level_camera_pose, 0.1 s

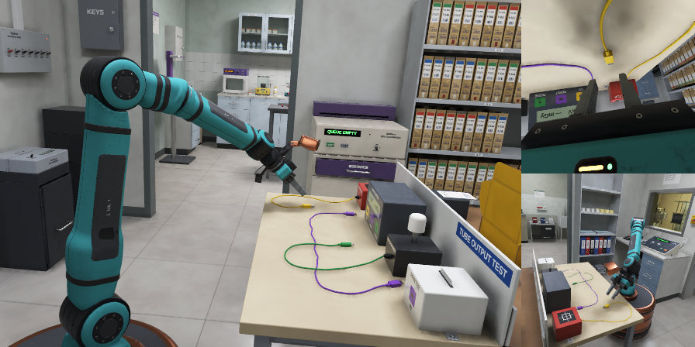R 164 414 1364, 70 71 11, -15 0 99, 37. Camera 484, 1 26 97, 100 -5 0
R541603591570571511485500599037

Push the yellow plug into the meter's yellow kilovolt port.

R544610593
